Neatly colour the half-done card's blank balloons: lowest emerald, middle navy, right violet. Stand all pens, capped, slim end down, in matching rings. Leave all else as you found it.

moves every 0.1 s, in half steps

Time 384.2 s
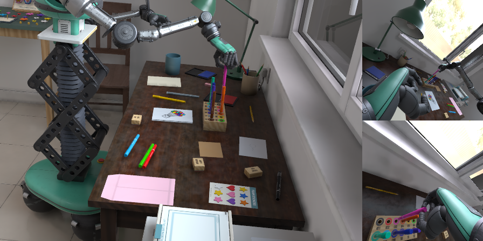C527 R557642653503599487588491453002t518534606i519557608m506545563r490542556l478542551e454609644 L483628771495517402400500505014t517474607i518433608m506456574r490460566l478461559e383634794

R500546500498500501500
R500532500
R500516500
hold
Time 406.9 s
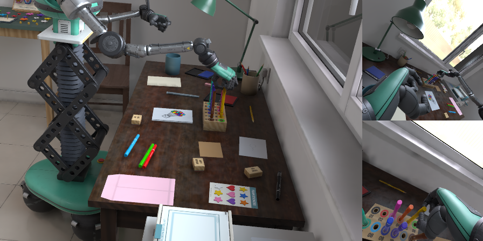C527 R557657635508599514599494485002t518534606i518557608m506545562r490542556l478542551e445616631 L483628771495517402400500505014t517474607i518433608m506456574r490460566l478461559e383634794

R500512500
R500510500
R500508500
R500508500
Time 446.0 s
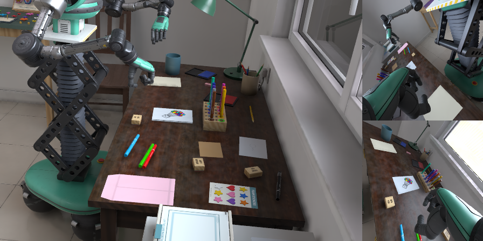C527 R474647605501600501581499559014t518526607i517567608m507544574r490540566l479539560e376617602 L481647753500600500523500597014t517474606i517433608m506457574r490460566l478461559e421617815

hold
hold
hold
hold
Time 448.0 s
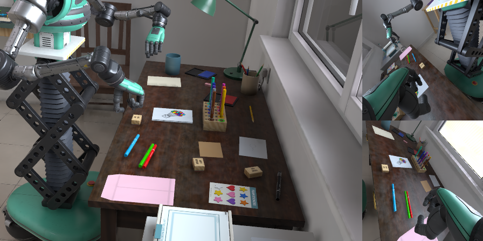C527 R469647547500600500580500560014t518526607i517567608m507544574r490540566l479539560e372617544 L478647694500600500523500597014t517474606i517433608m506457574r490460566l478461559e418617757

B500437500
B500438500
B500439499
B500440499
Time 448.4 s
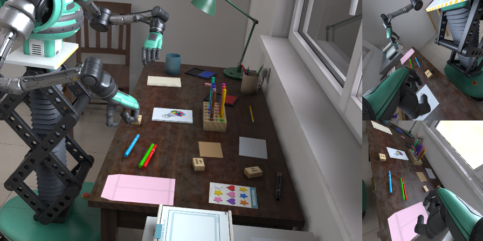C527 R468647521500600500580500560014t518526607i517567608m507544574r490540566l479539560e371617519 L476647669500600500523500597014t517474606i517433608m506457574r490460566l478461559e416617732

B500442500
B499444500
B499447500
B500451500
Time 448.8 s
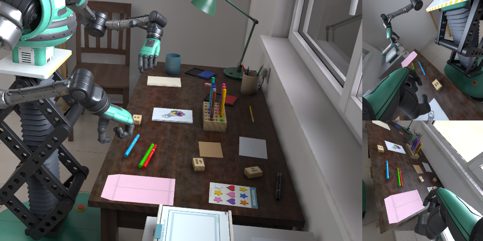C527 R466647501500600500580500560014t518526607i517567608m507544574r490540566l479539560e369617496 L475647648500600500523500597014t517474606i517433608m506457574r490460566l478461559e415617709

B501455500
B500459500
B500463500
B500469500
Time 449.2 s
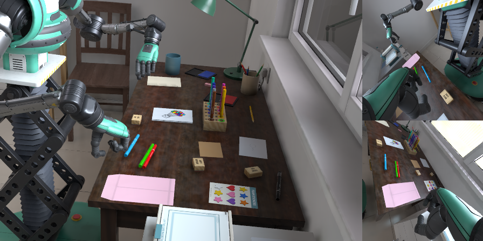C527 R465647483500600500580500560014t518526607i517567608m507544574r490540566l479539560e368617479 L474647630500600500523500597014t517474606i517433608m506457574r490460566l478461559e414617692

B500474500
B500480500
B500485500
B500491500
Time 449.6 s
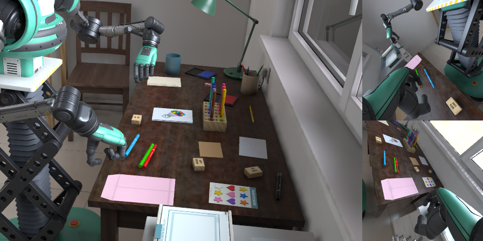C527 R465647472500600501580500560014t518526607i517567608m507544574r490540566l479539560e368617470 L473647619500600500523500597014t517474606i517433608m506457574r490460566l478461559e413617683

hold
hold
hold
hold
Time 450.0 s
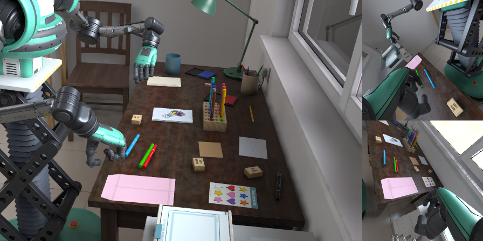C527 R464647472500600500580500560014t518526607i517567608m507544574r490540566l479539560e368617469 L473647619500600500523500597014t517474606i517433608m506457574r490460566l478461559e413617682

hold
hold
L500504493504494502500
L498510484508486504500
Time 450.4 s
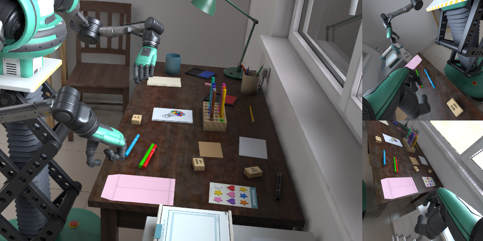C527 R465647471500600500580500560014t518526607i517567608m507544574r490540566l479539560e368617469 L473647619500600500523500597014t517474606i517433608m506457574r490460566l478461559e414618682

L499516474512476506500
L499518464515468507500
L499522457515464507500
L497522455516462506500
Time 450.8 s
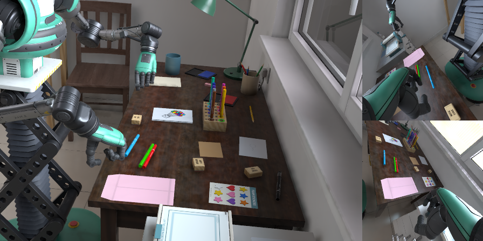C527 R465647472500600500580500560014t518526607i517567608m507544574r490540566l479539560e368617469 L473650613494599509505492600014t517474606i517433608m506457574r490460566l478461559e415620678

L496522454515462504500
L497522451515464504500
L497522451512464503500
L498522450513462501500
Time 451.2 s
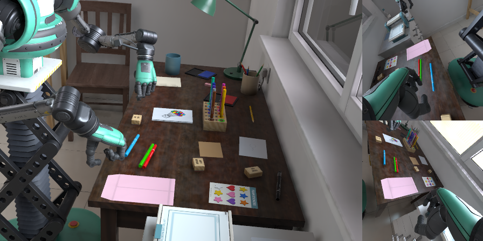C527 R464647472500600500580500560014t518526607i517567608m507544574r490540566l479539560e368617469 L472655604486598517480481596014t517474606i517433608m506457574r490460566l478461559e417624672

L496524449512460499500
L494524447510460497500
L493524446508462497500
L495524445507462495500
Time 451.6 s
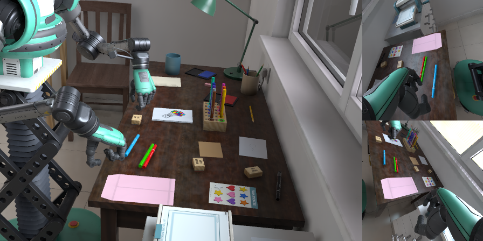C527 R465647471500600500580500560014t518526607i517567608m507544574r490540566l479539560e368617469 L471661592480596520452472583014t517474606i517433608m506457574r490460566l478461559e418629664

L494526447505462494500
L496526449506460491500
L495528452502462489500
L493528453501462487500
